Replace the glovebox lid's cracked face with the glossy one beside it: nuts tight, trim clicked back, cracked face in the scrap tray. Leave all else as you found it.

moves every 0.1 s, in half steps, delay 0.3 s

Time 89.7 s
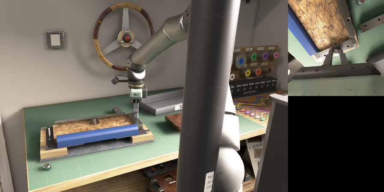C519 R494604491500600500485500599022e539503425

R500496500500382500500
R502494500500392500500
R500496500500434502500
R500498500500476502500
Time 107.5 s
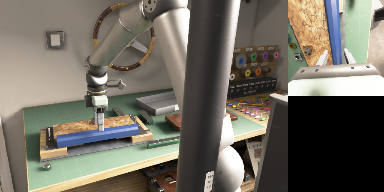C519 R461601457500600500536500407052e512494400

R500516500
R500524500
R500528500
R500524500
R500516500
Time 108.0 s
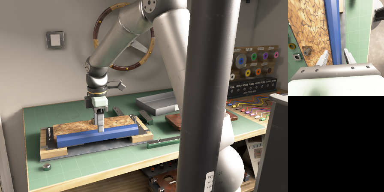C519 R461602457500600500537500407052e512494401

R500508500
hold
hold
R500500500500500500460
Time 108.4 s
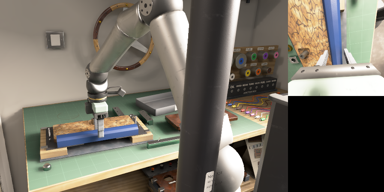C519 R461607457500600500537500407052e510496402

R500500500500500500460
R500500500500500500460
hold
hold
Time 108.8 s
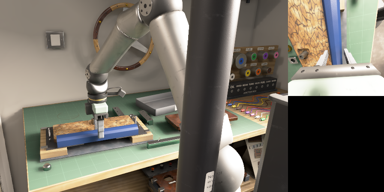C519 R461608457500600500537500407040e510496403

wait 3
R500494500
R500486500
R500474500
R502460498
R507468485
R513476468
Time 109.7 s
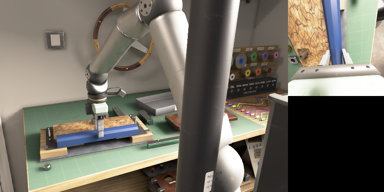C519 R461608457500600500537500407039e510496402

R523492442
R531514425
R529540427
R524558440
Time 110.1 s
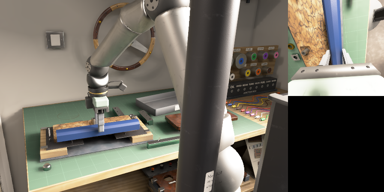C519 R463600454500600500537500407039e514492397

R514558464
R505546485
R500530498
R500518500
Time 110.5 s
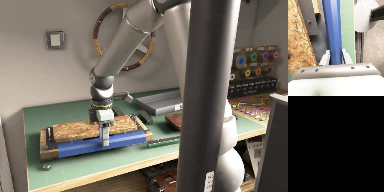C519 R469608439500600500536500407039e517489391

hold
hold
R500502500500500500513
hold
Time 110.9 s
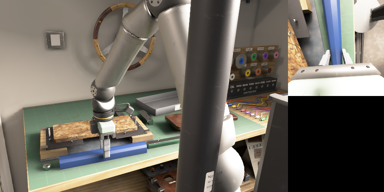C519 R470616437500600500537500407039e514491394

R500498500
R500484500
R500468502500500500528
R495448513
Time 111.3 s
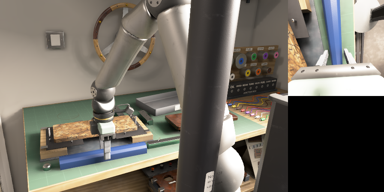C519 R470616437500600500537500407052e514491394

R489436532
R479442555
R469458575
R464474586
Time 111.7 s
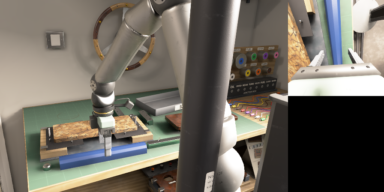C519 R469609438500600500537500407080e517490391

R466486587
R470498579
R475506566
R482510543
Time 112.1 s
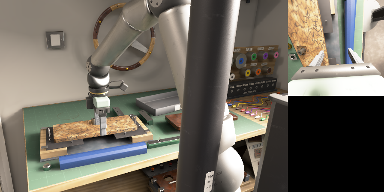C519 R463599453500600500537500407080e514492397

R491510523
R496510509
R499510504
hold
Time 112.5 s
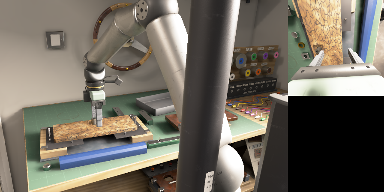C519 R458600468500600500537499407080e508498406

R500502500
hold
hold
R498510500
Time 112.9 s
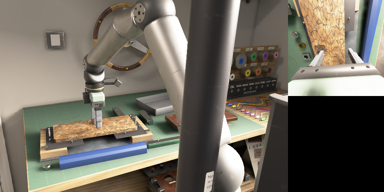C519 R457602469500600500537500407080e507499407

R498520500
R500524500
R500522500
R500518502
R499512504
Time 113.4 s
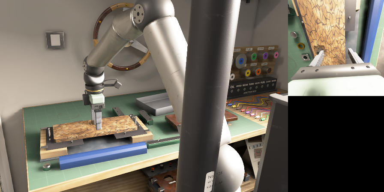C519 R457604469500600500537500407080e506500408

R500508502
R500506500
R500508500
R500506500
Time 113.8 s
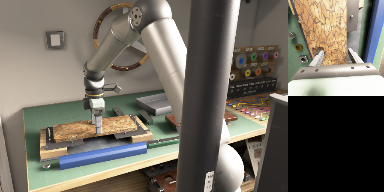C519 R457608469500600500537500407080e505501410

hold
hold
R500500500500500500460
R500500500500500500460
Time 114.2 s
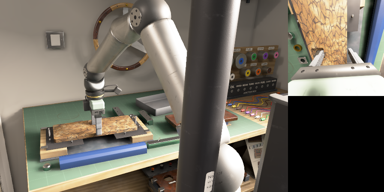C519 R457609469500600500537500407080e505502410

R500500498500500500490
R500500498500500500490
R500500498500500500490
R500496500
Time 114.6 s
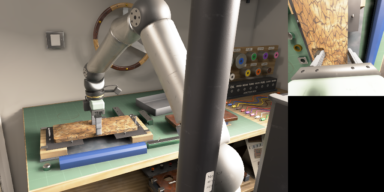C519 R457609469500600500537500407076e505502410

R500490500
R500478500
R500466500
R500458500e516488491
R498458500
R500462500
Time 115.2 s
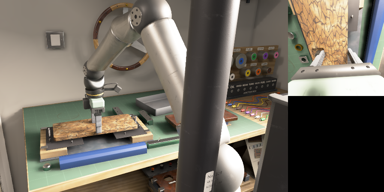C519 R457607470500600500536500407076e505501410

R500470500
R500484500
R500494500
hold
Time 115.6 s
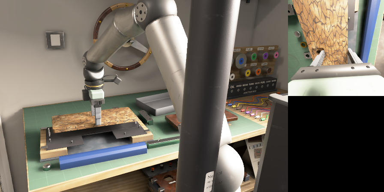C519 R457598469500600500537500407076e508499407

hold
B500498500
B500490500
B500480500
B500470500
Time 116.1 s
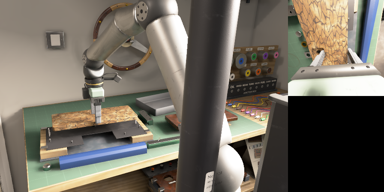C519 R457597469500600500537500407076e508499407

B500460500
B500452500
B499445500
B499440500
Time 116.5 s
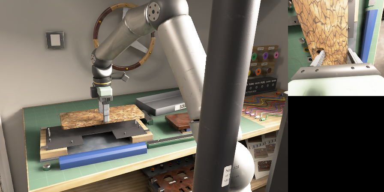C519 R465597474500600500537500407076e515499410

B500437500
B500435500
B500434500
B500435500
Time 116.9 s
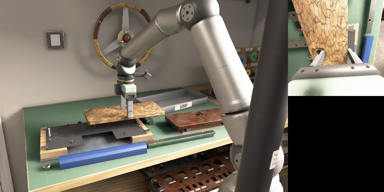C519 R488597485500600500537500407076e537499421

B500439500
B500444500
B500450500
B500458500
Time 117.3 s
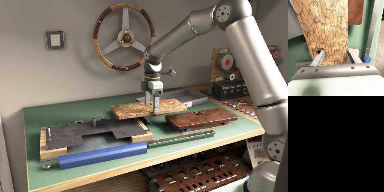C519 R514597498500600500536500407076e563499434

B500466500
B500475500
B500486500
hold
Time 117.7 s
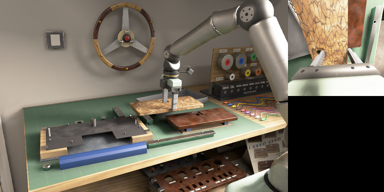C519 R533597508500600500536500407076e583499444

hold
hold
hold
hold
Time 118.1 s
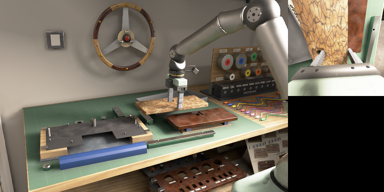C519 R538597510500600500537500407076e589499447

R502488511
R505478524500498500500
R509478549500496500500
R512482573502494500500
R517490588502494500500
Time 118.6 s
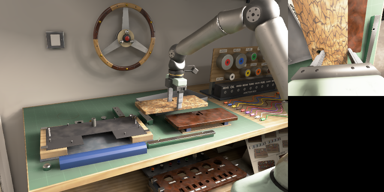C519 R537597511500600500537500407076e589499447

R518496592500492500500
R517504596500490500500
R517510596502488500500
R518518594502488500500
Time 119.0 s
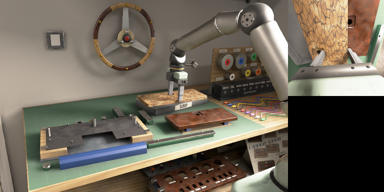C519 R540593525500600500541500409076e589503455

R518524592502490500500
R517534588502490500500
R514544581502492500500
R511558568502494500500
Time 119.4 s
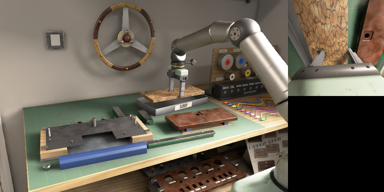C519 R544595546500600499549499413076e587516470

R507564551502496500500
R504552528502496500500
R502538511
R500524502
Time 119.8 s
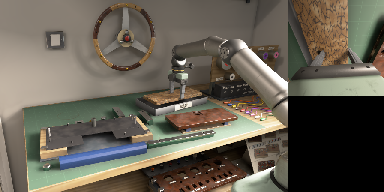C519 R547606564500600500554499416076e586534483

R500514500
R500504500
hold
hold
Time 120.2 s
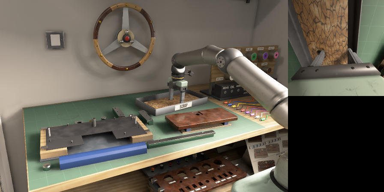C519 R548616568501600500556500417076e585542487

R500498500
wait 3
R500500500500500500510
R500500500500500500508
hold
hold
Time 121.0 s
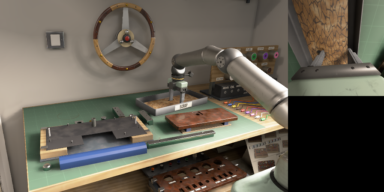C519 R548616568500600500556500417076e585542487

R500496500
R498482500
R499468494
R506456481
R515454462500502500500
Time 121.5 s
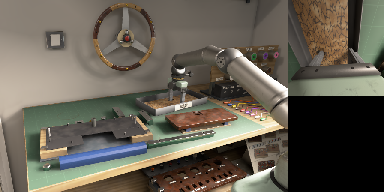C519 R548616568500600500556500417084e585542487

R525464436500504500500
R532474415500506500500
R535480408500506500500
R536488406498508500500
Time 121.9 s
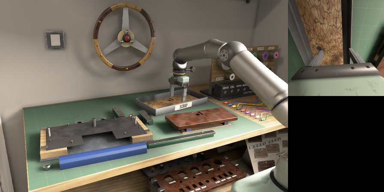C519 R549608564500600501555500417084e587532483

R536494404498510500500
R536496404498512500500
R538500404498512500500
R538502404498512500500
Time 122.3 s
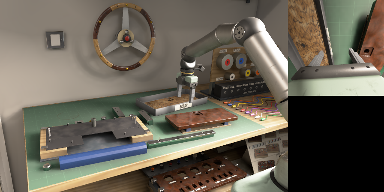C519 R557603544500600501551501414084e593511467

R536504406498512500500
R532508411498510500500
R529514425498506500500
R523514444498504500500
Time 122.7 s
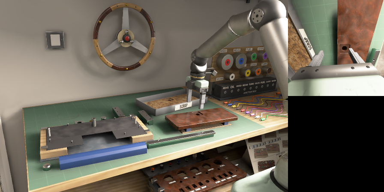C519 R565603523500600501543501410084e598498452

R512514466500504500500
R506512483
hold
hold
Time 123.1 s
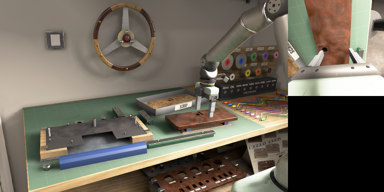C519 R572605506500600500538500407084e603492441

hold
R498506500498500498500
R496512499
R498516500
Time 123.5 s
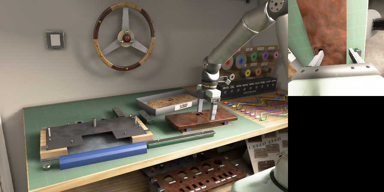C519 R572607504500600500537501407084e603491440

R500516500
R500512500
R500506500
hold
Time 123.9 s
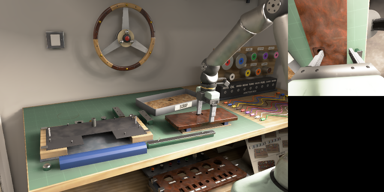C519 R572610504501600500537499407084e602492442

hold
R500500500500500500460
R500500500500500500460
R500500500500500500460
R500500500500500500490
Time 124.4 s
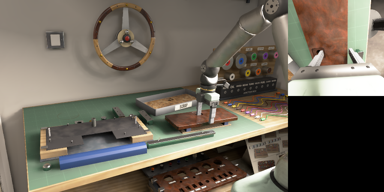C519 R572611504501600500537500407084e602493443

R500500500500500500490
R500500500500500500490
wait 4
R500494500
R500486500
R500472502
R500462502
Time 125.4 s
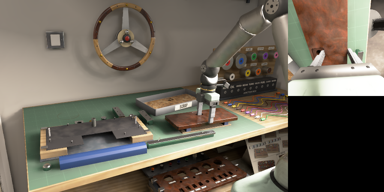C519 R572611504501600500537499407076e602493443

R500456500
R500454500
R500462500
R500474500
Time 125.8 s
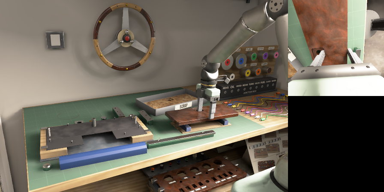C519 R572605504501600499537499407076e603491440

hold
hold
R500498502
hold
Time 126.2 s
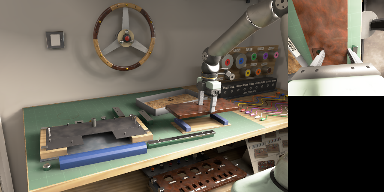C519 R572598504501600499537499407076e605489436

hold
B500505500
B500515500
R497498497 B500526500
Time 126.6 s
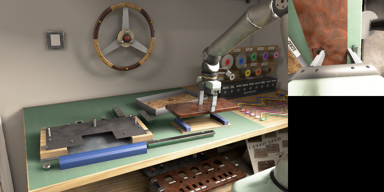C519 R572598504501600499537499407076e605489436

B500536499
B500545499
B500552499
B500558499
